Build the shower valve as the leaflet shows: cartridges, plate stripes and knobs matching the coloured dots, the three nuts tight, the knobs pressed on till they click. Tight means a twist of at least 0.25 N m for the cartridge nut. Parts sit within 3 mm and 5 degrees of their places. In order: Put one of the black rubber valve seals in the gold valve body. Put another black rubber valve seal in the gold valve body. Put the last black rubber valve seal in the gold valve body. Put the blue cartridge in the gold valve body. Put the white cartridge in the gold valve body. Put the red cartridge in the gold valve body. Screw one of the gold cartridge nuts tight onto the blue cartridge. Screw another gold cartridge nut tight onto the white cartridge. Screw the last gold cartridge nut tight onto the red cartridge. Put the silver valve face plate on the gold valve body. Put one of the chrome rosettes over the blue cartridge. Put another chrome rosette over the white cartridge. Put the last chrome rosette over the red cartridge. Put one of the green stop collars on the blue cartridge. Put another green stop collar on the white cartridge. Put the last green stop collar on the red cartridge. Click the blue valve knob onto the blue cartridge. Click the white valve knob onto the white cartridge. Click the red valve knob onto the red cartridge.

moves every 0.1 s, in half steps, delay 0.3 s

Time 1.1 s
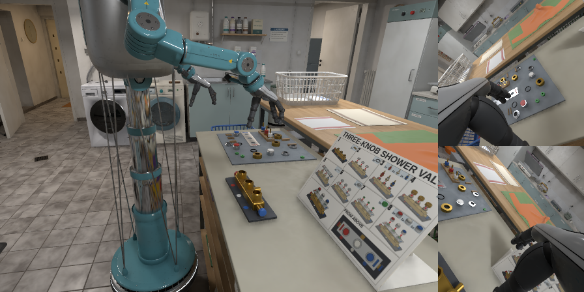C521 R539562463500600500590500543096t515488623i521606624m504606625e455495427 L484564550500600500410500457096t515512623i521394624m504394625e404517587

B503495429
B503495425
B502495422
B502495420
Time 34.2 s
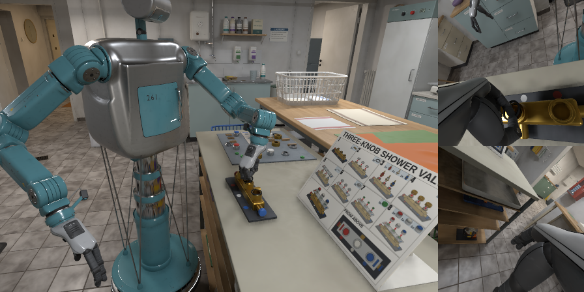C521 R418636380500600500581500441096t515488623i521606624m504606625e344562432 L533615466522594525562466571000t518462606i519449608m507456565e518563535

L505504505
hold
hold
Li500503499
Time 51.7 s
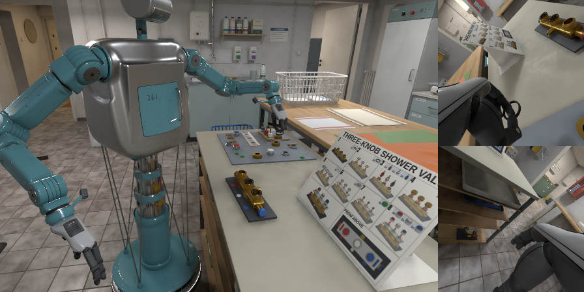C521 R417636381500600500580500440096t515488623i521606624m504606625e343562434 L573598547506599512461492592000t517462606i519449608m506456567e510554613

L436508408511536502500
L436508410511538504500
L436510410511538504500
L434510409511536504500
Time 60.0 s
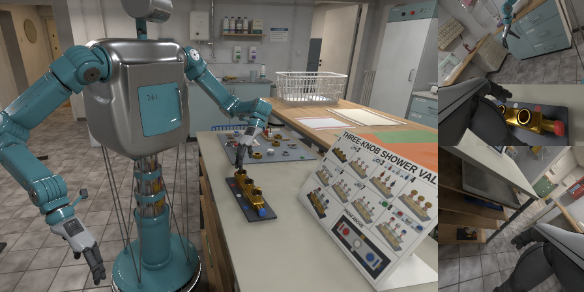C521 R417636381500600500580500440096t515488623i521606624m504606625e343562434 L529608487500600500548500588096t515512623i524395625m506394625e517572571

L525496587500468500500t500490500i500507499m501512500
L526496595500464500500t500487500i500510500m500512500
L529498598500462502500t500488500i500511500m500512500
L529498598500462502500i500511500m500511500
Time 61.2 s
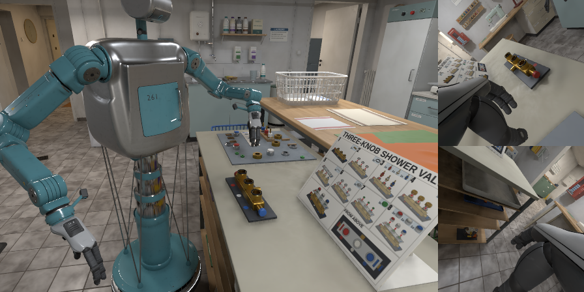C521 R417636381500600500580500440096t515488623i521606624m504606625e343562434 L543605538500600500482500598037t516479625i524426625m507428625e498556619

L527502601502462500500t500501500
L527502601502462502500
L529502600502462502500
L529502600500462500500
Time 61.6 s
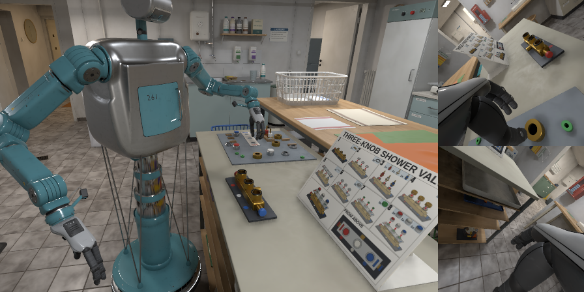C521 R417636381500600500580500440096t515488623i521606624m504606625e343562434 L549605559500600499456501590037t515479625i524427625m507427625e485555626

L527500601500462500500
L527500599502462500500
L529500598502462500500
L529502600502460500500
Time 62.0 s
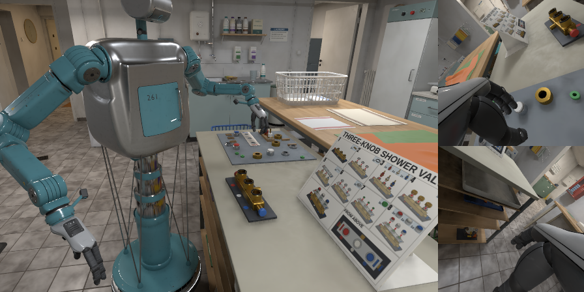C521 R417636381500600500580500440096t515488623i521606624m504606625e343562434 L555605580500600499433500574038t515480625i524427625m507427625e475556628

L529502600502460500500
L529500598502462500500
L529500598502462500500
L529500598500462500500
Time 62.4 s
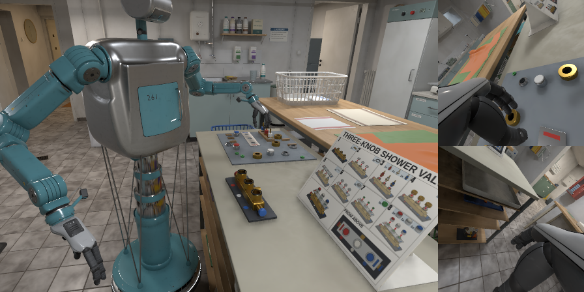C521 R417636381500600500580500440096t515488623i521606624m504606625e343562434 L561605602500600500415500552038t515480625i524427625m507427625e471556628

L529500598500462500500
L529500598502462500500
L528502596502464500500
L527502590502466500500
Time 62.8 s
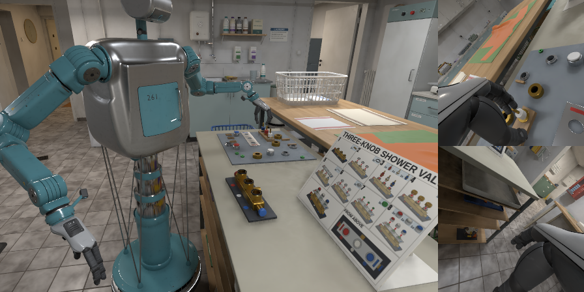C521 R417636381500600500580500440096t515488623i521606624m504606625e343562434 L567605623500600499404500526038t515480625i524427625m507427625e473556628

L522502573502472500500
L516504552502478500500
L508508529502488500500
L502512512
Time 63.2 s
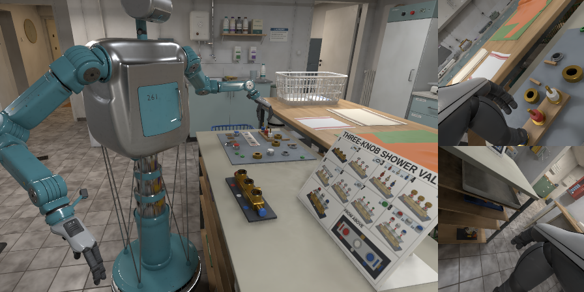C521 R417636381500600500580500440096t515488623i521606624m504606625e343562434 L572605643499600499400499500038t515480625i524427625m507427625e479554628

hold
L502502500
hold
hold
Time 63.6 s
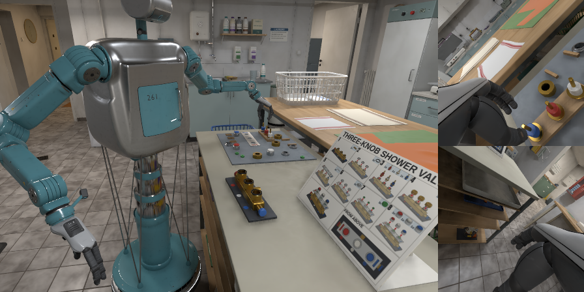C521 R417636381500600500580500440096t515488623i521606624m504606625e343562434 L574606651499600499401499490038t515480625i524427625m507427625e483554628

L498508500
L496518503
L494534503
L494546503
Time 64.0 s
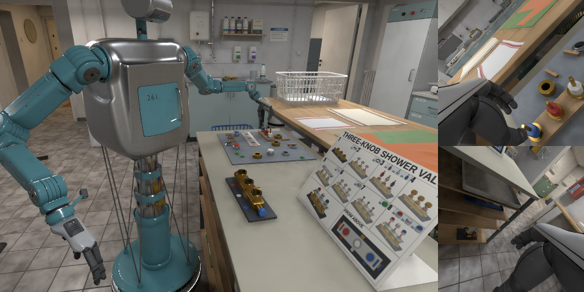C521 R417636381500600500580500440096t515488623i521606624m504606625e343562434 L575607651500600500400500490038t515480625i524427625m507427625e483554627

L496554503
L500554502
L500540500
L500524500
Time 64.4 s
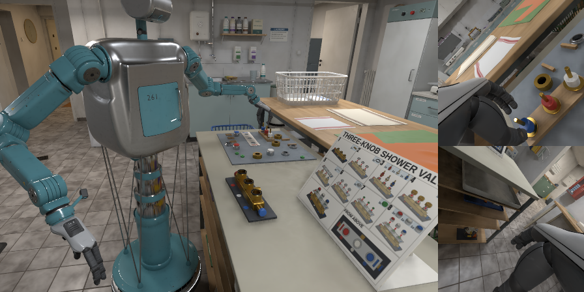C521 R417636381500600500580500440096t515488623i521606624m504606625e343562434 L573615651500600500400500490038t515480625i524427625m507427625e483556626

L500510500
hold
L500500500
hold
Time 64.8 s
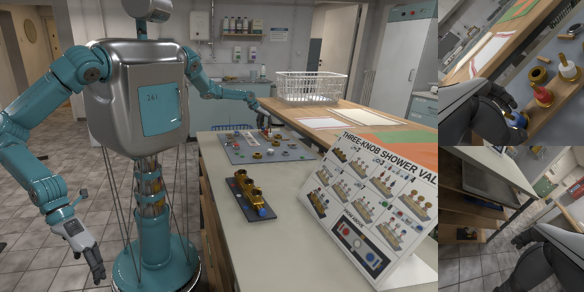C521 R417636381500600500580500440096t515488623i521606624m504606625e343562434 L574622651500600500400500490038t515480625i524427625m507427625e485559623

Lt500496500i500503500m500503500
Lt500494500i500505500m500505500
Li500505500m500505500
Lt500495500i500505500m500505500
Lt500495500i500505500m500505500
Lt500495500i500505500m500505500
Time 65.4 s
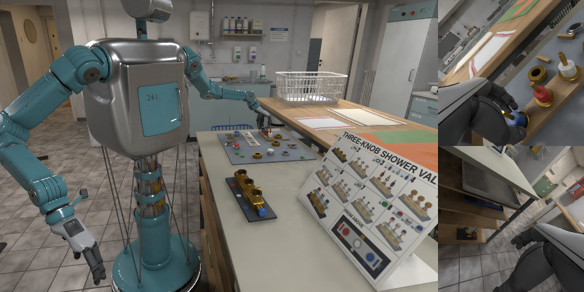C521 R417636381500600500580500440096t515488623i521606624m504606625e343562434 L574623651500600500400500490032t515476625i524430625m507429625e486559623

Lt500495500i500505500m500505500
Lt499500500i500506500m500505500
Lt500494498i500502499m500501499
Lt501488496i499503498m500503498
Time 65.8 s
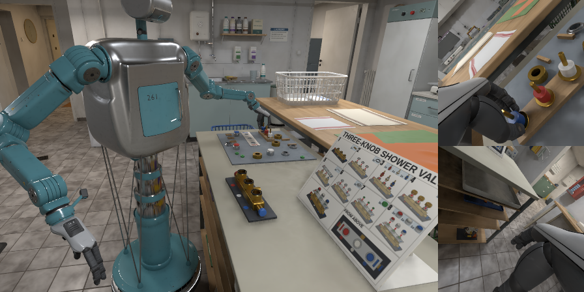C521 R417636381500600500580500440096t515488623i521606624m504606625e343562434 L573623651500600500400500490020t516471625i524436626m507436625e486559623

L500498500t502483495i499504498m499504497
L500488500t501486496i499506498
L500472500i499507498m500506498
L500444500t501488497e484474521
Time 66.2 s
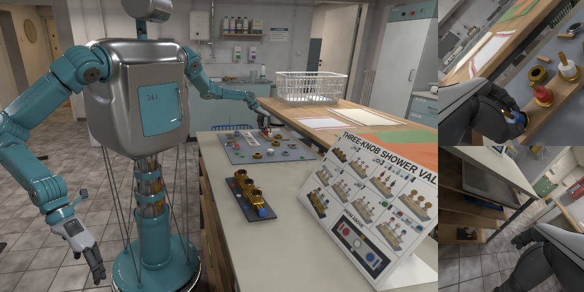C521 R417636381500600500580500440096t515488623i521606624m504606625e343562434 L574623651500600500400500490017t515469624i524437625m507437625e486559623

L500424500
L500420498
L501432494
L505452475500502500500
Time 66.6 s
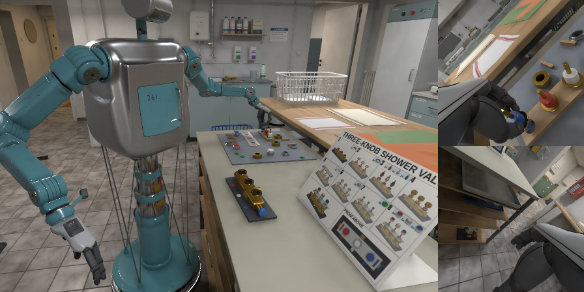C521 R418636381500600500580500440096t515488623i521606624m504606625e343562434 L574614651500600500400500490017t515469624i524437625m507437625e484557626

L509470451500504500500
L510480423500506500500
L512486402500508500500
L514488391500508500500
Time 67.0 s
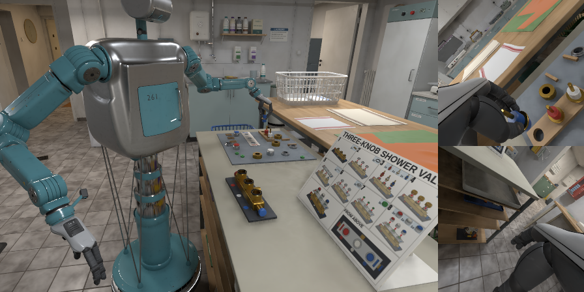C521 R417636381500600500580500440096t515488623i521606624m504606625e343562434 L574602649500600500400500491017t515469624i524437625m507437625e481552629

L513490388498510500500
L509492386498510500500
L507494387500510500500
L505494387500510500500
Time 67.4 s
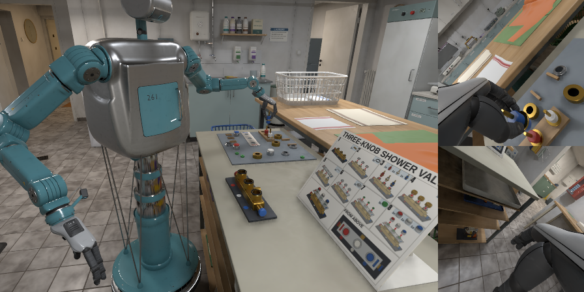C521 R417636381500600500580500440096t515488623i521606624m504606625e343562434 L577598627500600501400500496017t515469624i524437625m507437625e480553628

L505494385498510500500e531498492
L501496386498510500500
L499496386498510500500
L497496387500510500500
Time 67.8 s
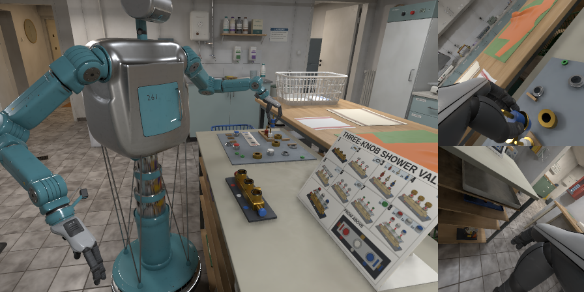C521 R417636381500600500580500440096t515488623i521606624m504606625e343562434 L578597603500600501400500503017t515469624i524437625m507437625e484554627

L493496387500510500500
L491498386498510500500
L489498386498510500500
L487498387498510500500
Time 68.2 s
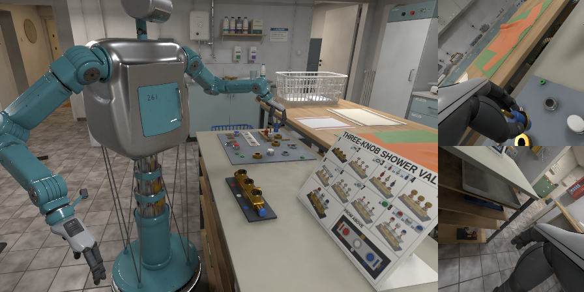C521 R417636381500600500580500440096t515488623i521606624m504606625e343562434 L578597579500600501401500510017t515469624i524437625m507437625e493554624

L485498389500510500500
L481500388500510500500
L478500386498510500500
L476500386498512500500
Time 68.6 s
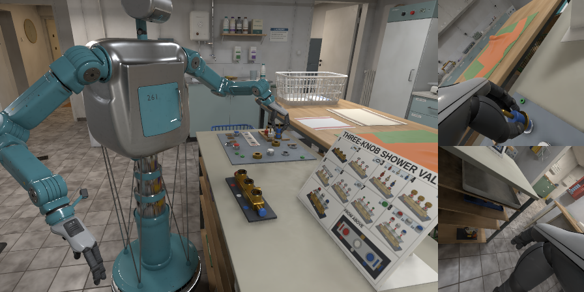C521 R417636381500600500580500440096t515488623i521606624m504606625e343562434 L576596558500600501401500516017t515469624i524437625m507437625e504554617

L475500389498512500500
L471500389498510500500
L469502390500510500500
L467502390500510498500
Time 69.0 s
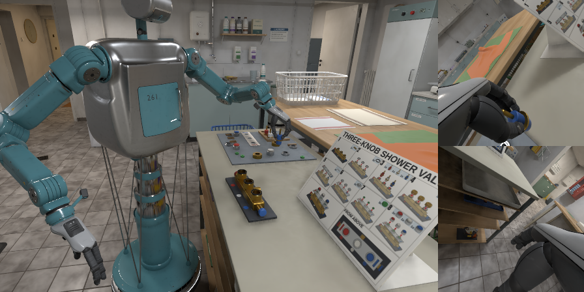C521 R417636381500600500580500440096t515488623i521606624m504606625e343562434 L571596531500600501403500525017t515469624i524437625m507437625e512562602

L465502393498510498500
L461502393498510500500
L459502394500510500500
L458504394500510500500
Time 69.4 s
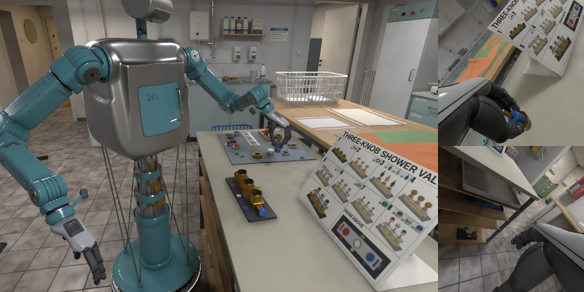C521 R417636381500600500580500440096t515488623i521606624m504606625e343562434 L566597511500600501405500531017t515469624i524437625m507437625e516570583

L456504396500510500500
L454504397498510500500
L452506397498510500500e488494417
L448508398500510500500
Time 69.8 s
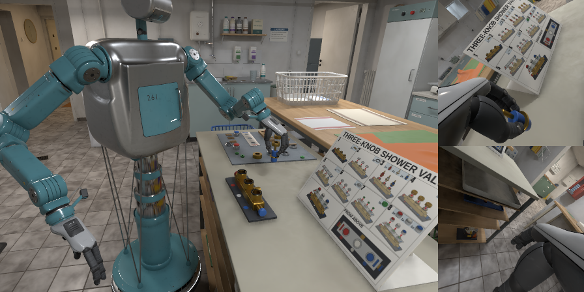C521 R417636381500600500580500440096t515488623i521606624m504606625e343562434 L556598485500600501408500538017t515469624i524437625m507437625e516573564

L448508400500510498500
L447510404498508500500
L448512410498508500500
L458516429498508500500
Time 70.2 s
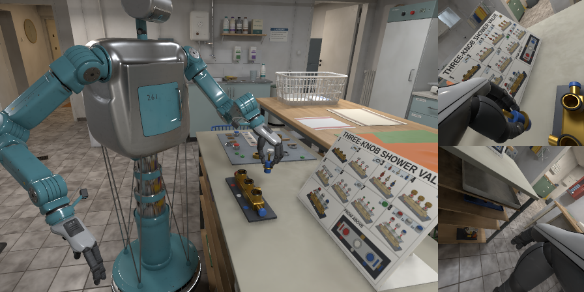C521 R417636381500600500580500440096t515488623i521606624m504606625e343562434 L546599463500600501411499545017t515469624i524437625m507437625e514572546

L470520451t502488496i498507498m499507497
L485524476
L494524491
L500516500
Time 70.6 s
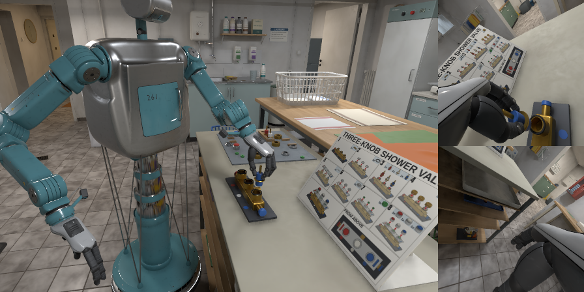C521 R417636381500600500580500440096t515488623i521606624m504606625e343562434 L536602446500600500413500550017t516469624i524437625m507437625e508570531

hold
L500500502
hold
hold
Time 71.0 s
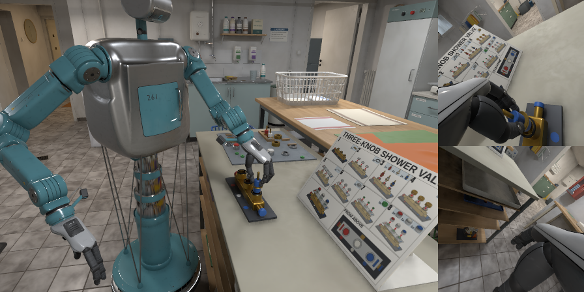C521 R417636381500600500580500440096t515488623i521606624m504606625e343562434 L535606444500600500413500550017t516469624i523437625m506438625e505570528

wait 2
L501500504
L501504504
L500508502
L500510500t500488497m500505498
L500512500
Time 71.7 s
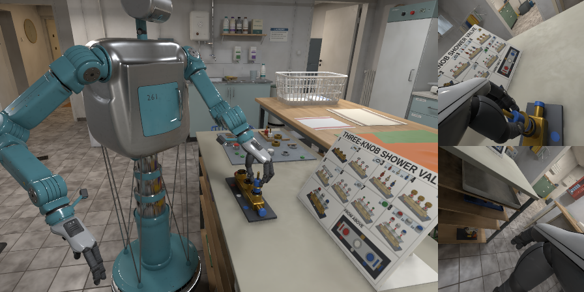C521 R417636381500600500580500440096t515488623i521606624m504606625e343562434 L535606445500600500413500550017t516469624i523437625m506438625e505571529

L500512500
L500512500
L498510500
L498512500
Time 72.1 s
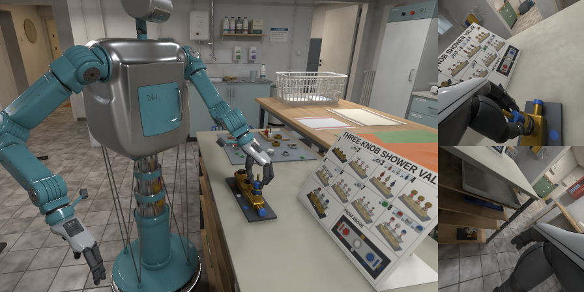C521 R417636381500600500580500440096t515488623i521606624m504606625e343562434 L535609445500600500413500550017t516469624i523437625m506437625e505571529

L500512500
L500512500
hold
hold
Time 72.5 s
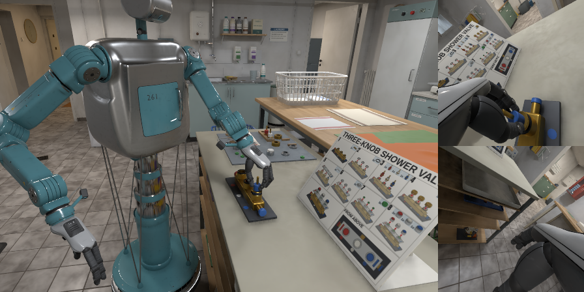C521 R417636381500600500580500440096t515488623i521606624m504606625e343562434 L535611445500600500413500550017t516469624i523437625m506437625e504572530

L500504500502500500500t500490497i499506498m500504498
L500502500t500496499i500502499m500502499
Lt500501500i500499500m500499500
Lt500501500i500499500m500499500
Lt500502500i500498500m500498500
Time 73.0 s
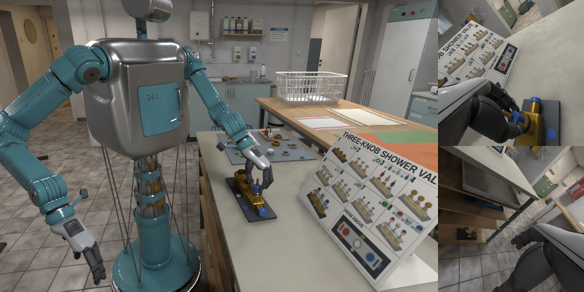C521 R417636381500600500580500440096t515488623i521606624m504606625e343562434 L535612445500600500413500550017t516469624i523437625m506438625e504572530

L500500500t500502500i500498500m500497500
Lt500505500i500495500m500495500e507496503
Lt500508500i500492500m500492500
hold
Lm500496501
hold
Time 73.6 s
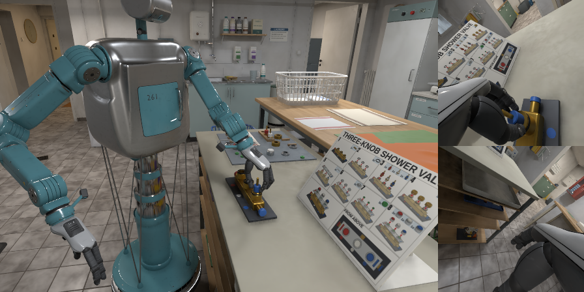C521 R417636381500600500580500440096t515488623i521606624m504606625e343562434 L535612445500600501413500550025t516473625i524433625m506433625e505572529

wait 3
L500496500
L500480500
L500460500
L500448500
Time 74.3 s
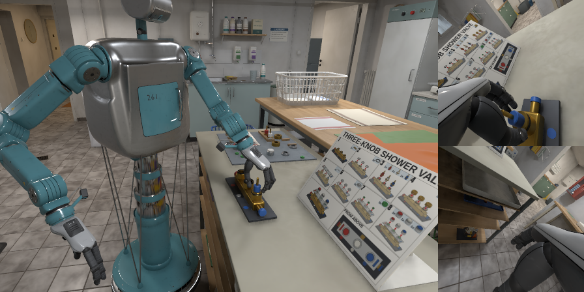C521 R417636381500600500580500440096t515488623i521606624m504606625e343562434 L535612445500600500413500550038t516479624i524427625m506427626e505572530

L500444500
L507460513
L517480534
L530494561
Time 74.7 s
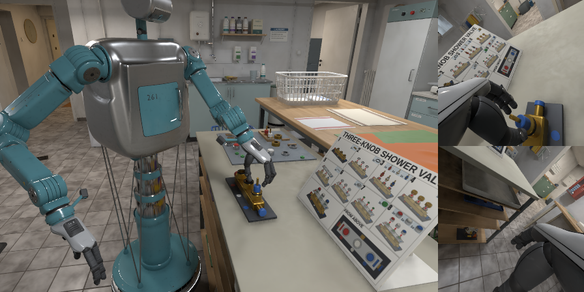C521 R417636381500600500580500440096t515488623i521606624m504606625e343562434 L535605445500600500413500550038t516480624i524427625m506427626e506570529

L540498582
L545500595e531514588
L546500601
L546500605
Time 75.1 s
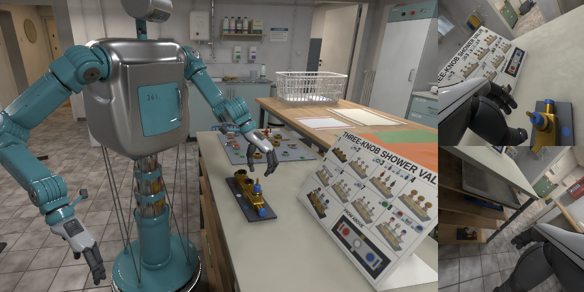C521 R417636381500600500580500440096t515488623i521606624m504606625e343562434 L538599452500600500413500550038t516480624i524427625m506427626e509571534

L544500606
L542500606
L542500606
L541500606
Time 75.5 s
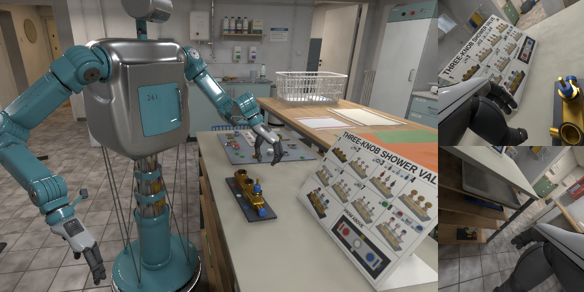C521 R417636381500600500580500440096t515488623i521606624m504606625e343562434 L547599470500600500413500550038t516480624i524427625m506427626e515573554

L537502607e504474605
L535502607
L535502609
L533502610
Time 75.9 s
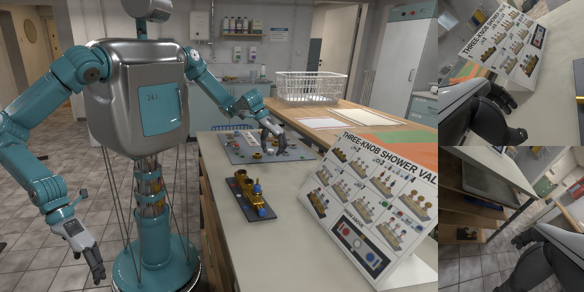C521 R417636381500600500580500440096t515488623i521606624m504606625e343562434 L556599495500600500413500550038t516480624i524427625m506427626e516572575

L533502610
L531502610
L527504611
L526504613
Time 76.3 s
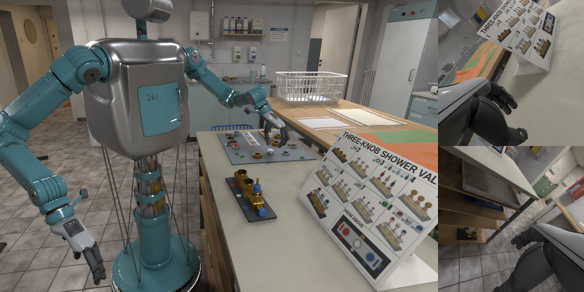C521 R417636381500600500580500440096t515488623i521606624m504606625e343562434 L564599518500600500413500550038t516480624i524427625m506427626e514564597

L525502611
L523502610e468432557
L521504610e454468545
L520506614
